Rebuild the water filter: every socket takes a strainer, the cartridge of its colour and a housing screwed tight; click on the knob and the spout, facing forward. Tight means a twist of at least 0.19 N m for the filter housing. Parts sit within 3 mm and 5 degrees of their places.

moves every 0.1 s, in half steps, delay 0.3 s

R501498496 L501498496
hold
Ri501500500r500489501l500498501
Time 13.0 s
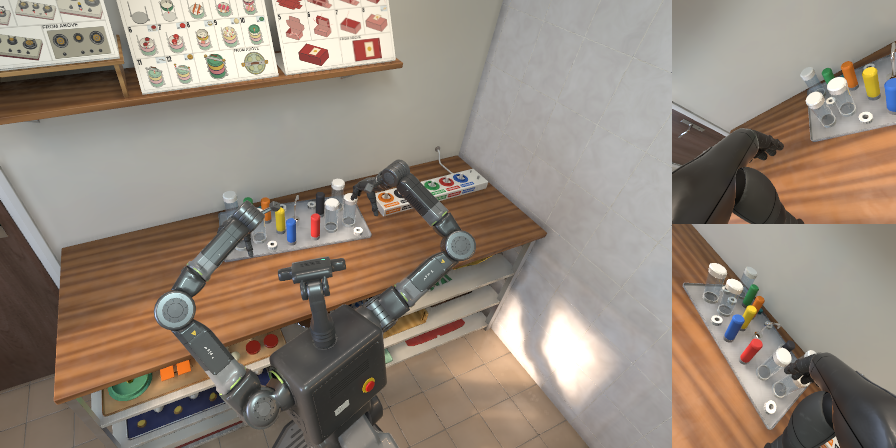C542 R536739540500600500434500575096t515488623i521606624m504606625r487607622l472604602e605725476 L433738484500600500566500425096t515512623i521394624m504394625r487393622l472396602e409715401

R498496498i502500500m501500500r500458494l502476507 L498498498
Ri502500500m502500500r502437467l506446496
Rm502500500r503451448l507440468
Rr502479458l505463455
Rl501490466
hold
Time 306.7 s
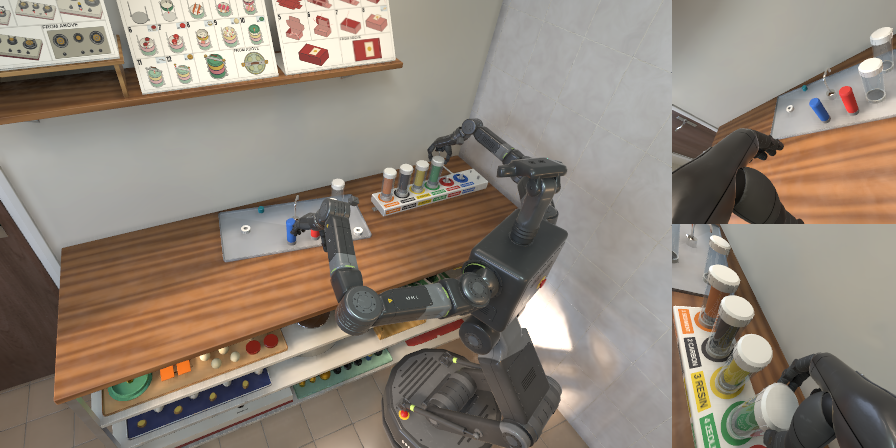C542 R629761653500600500412501547051t514513624i524579625m506578625r490540561l479539555e696725582 L491737491500600500570500429096t515512623i521394624m504394625r487393622l472396602e522703397

R500498498500606500500
R500498498500616500500t503517498r499501499l500501499
R500498498500620500500
R500498498498624500500e392492516
R500498500498626500500i499492499r500501499l500501499
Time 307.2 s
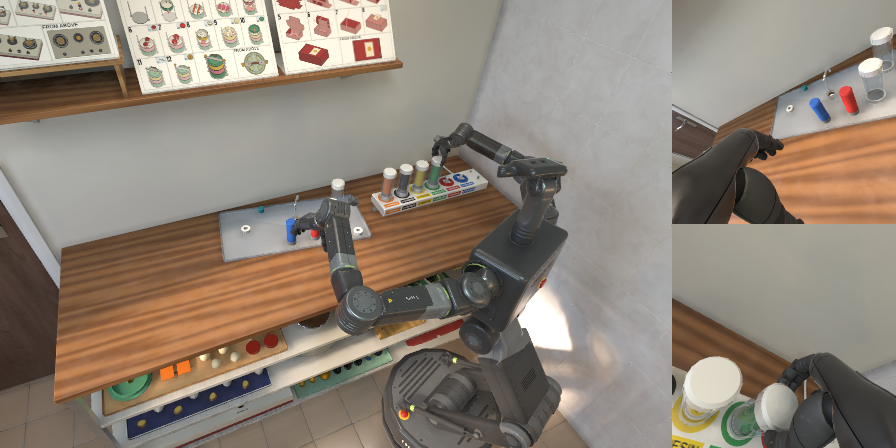C542 R630761653500600500485500599051t514513624i524578625m506578625r490541557l479540552e698724581 L491737491500600500570500429096t515512623i521394624m504394625r487393622l472396602e522703397

R500498498498622498500
R500498498498608498500
R500498498498584498500
R500498498500550500500t506518498m500493499r500501500
hold
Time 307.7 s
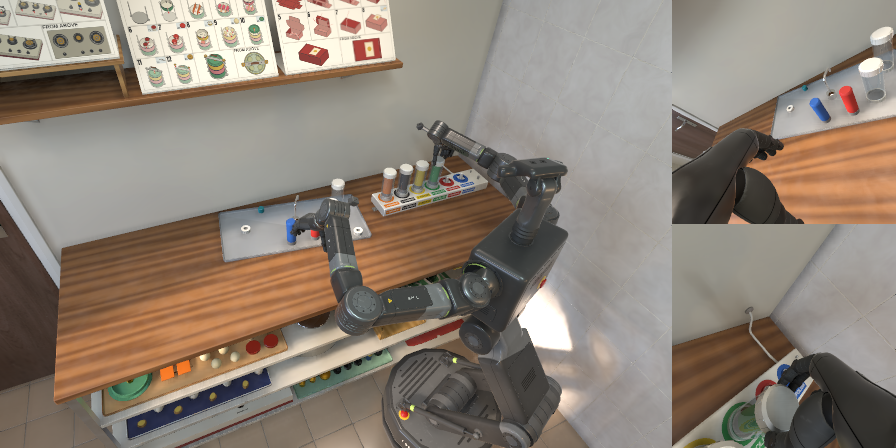C542 R630761653499600501577500564051t513512624i523577625m506577625r490542556l478542551e673723584 L491737491500600500570500429096t515512623i521394624m504394625r487393622l472396602e522703397

hold
hold
R500498498t506517498m500493498
R500498498498498500500t503508500i500497500m500497500
R500498498498494500500t499500500i500501500m500500501
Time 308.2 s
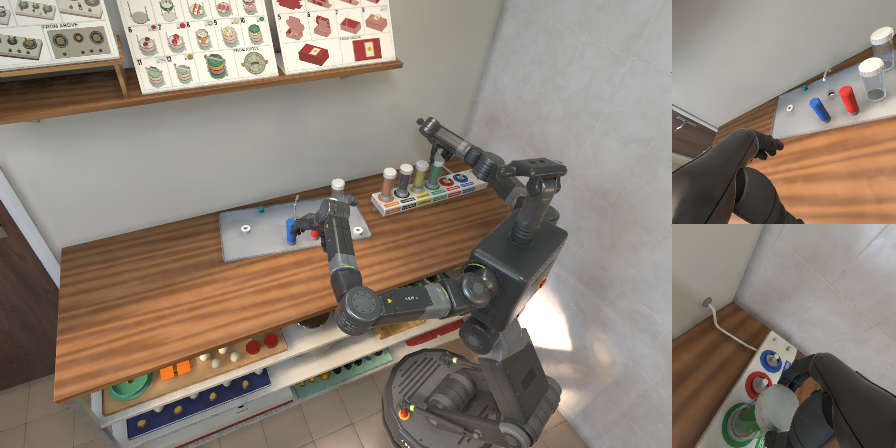C542 R630761653500600501592500539051t513512624i523578625m506577625r490543556l478542551e657720582 L491737491500600500570500429096t515512623i521394624m504394625r487393622l472396602e522703397

R500498500498492502500t499499500m500501500
R500498498498492502500t500498500i500501500m500501500
R500498498498492502500t500498500i500502500m500502499
R501498496500488500500t500497500i500503500m500503500
R500498498500466500500t501498500i500505500m501507499r500500503l500499501
R502500498500440500500t502499500m501505500r500499504l501498505e586508511
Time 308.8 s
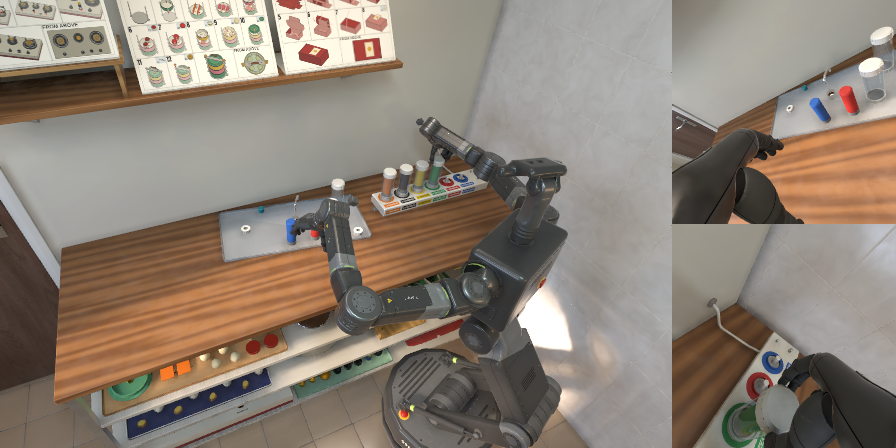C542 R630761653500600501590500543055t512510624i523580625m505579626r490543556l478542551e658721582 L491737491500600500570500429096t515512623i521394624m504394625r487393622l472396602e522703397

R504498499500410502500t502500500r500496505l500498504
R504498499498390502500r500498505l501499506
R502498498498380500500t501501500r500500504
R500498498500378500500r500501503l501499504
R498498498500380502500r500500502l500500502e592502482
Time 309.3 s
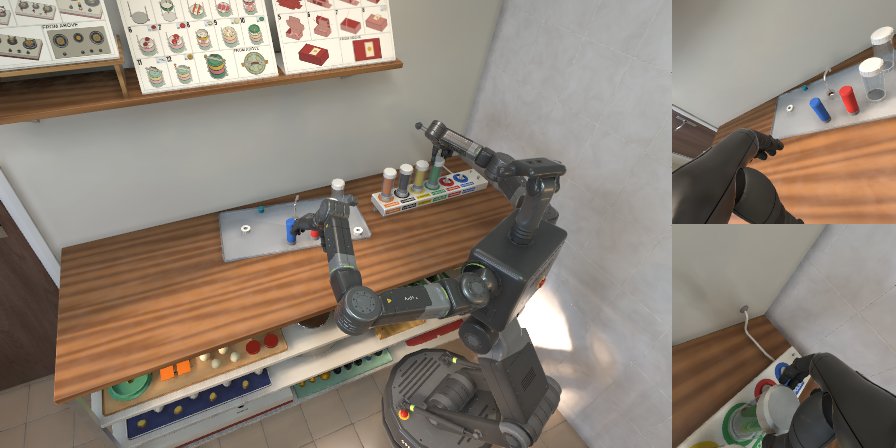C542 R629761653500600501568500573063t514507624i523585625m506586625r490541560l478540555e674723584 L491738491500600500570500429096t515512623i521394624m504394625r487393622l472396602e522703396

R498496500500384502500l500500501
R500496500500390502500r500500501
R500496500502398502500r500500501
R500496500501402504500
R500496500500404502500
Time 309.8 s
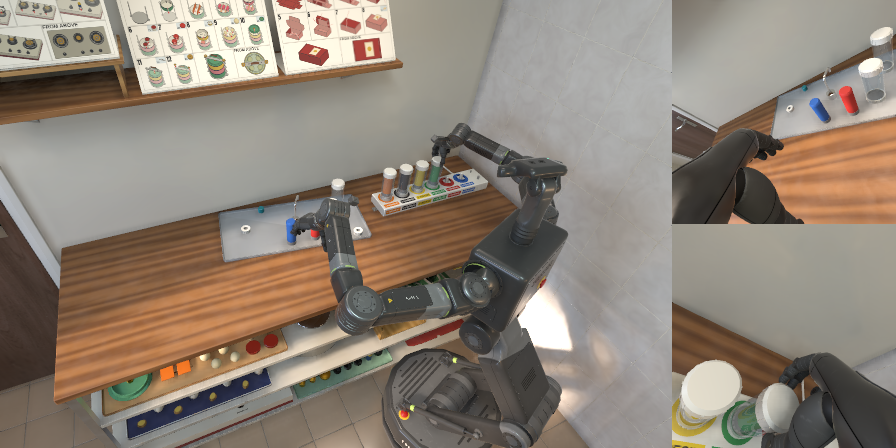C542 R629761653501600499473501596063t515508624i523585625m506586626r490540565l479539560e698724581 L491737491500600500570500429096t515512623i521394624m504394625r487393622l472396602e522703397

R500496500500406502500
R498498498500412502500
R498498498502422500500
R499496496502448500500
R501496496500476500500
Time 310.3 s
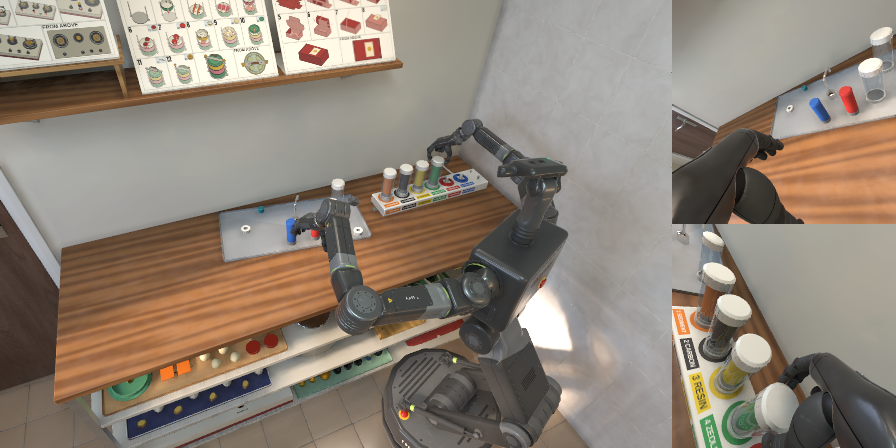C542 R629761653501600499410501544062t515508624i523585625m506586626r490540566l479539560e694725582 L491737491500600500570500429096t515512623i521394624m504394625r487393622l472396602e522703397

hold
hold
hold
Rt500505500i500495500m500495500
hold
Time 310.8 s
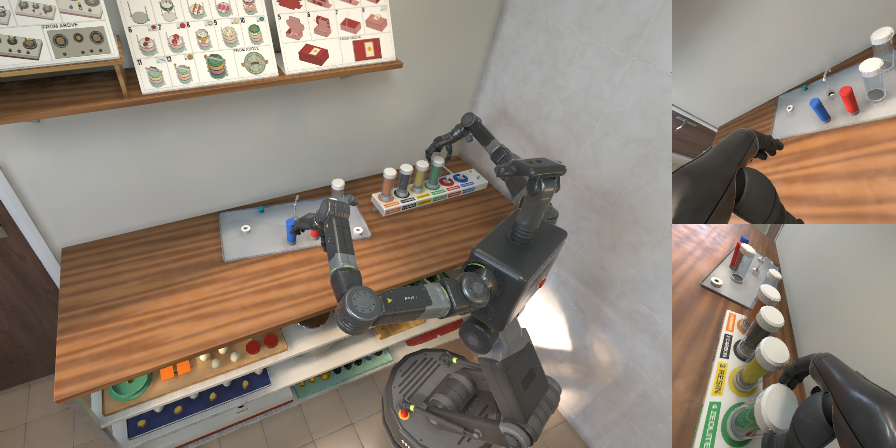C542 R629761653500600499400500506062t515508624i523585625m506586626r490540566l479539560e681723584 L491737491500600500570500429096t515512623i521394624m504394625r487393622l472396602e522703397

Rt500505500i500495500m500495500
Rt500499500i500495500m500495500
Rt500499500i501500500m500495500
Rt500501500m500499500
Rt500508500i500498500m500498499r500500499l500500499
